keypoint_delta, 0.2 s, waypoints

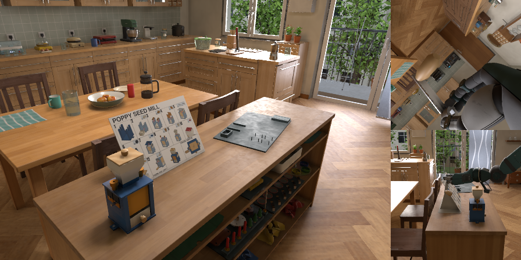R -649 255 537, 12 5 99, -99 9 12, 13, tips 13 28 124, 22 55 125, 6 58 124. Base. Camera 1474, 0 42 91, 100 -1 0

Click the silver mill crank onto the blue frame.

R500500500487501502513499499t503524492i498485493m500491496 B500500466
